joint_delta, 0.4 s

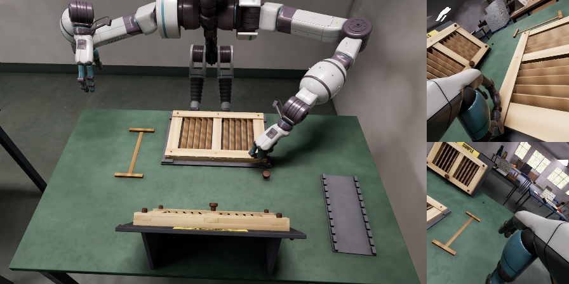R joints 32 70 37 134 77 -100 30, 501 -459 279, 0 0 -100, 100 0 0, 119, tips 21 -14 152, 30 130 154, 6 130 155. L joints 134 65 -117 110 96 -34 -10, 707 253 39, 3 -4 -100, -64 76 -5, 2, tips 22 -41 133, 32 -70 135, 9 -56 79. Torso joints 377. Base. Camera 1493 81 1055, -64 -3 -76, -4 100 0

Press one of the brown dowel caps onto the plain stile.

Rt500500500i500500500m500500500 L499499500498501500499504t501504499i501495500m500500502 B500500500
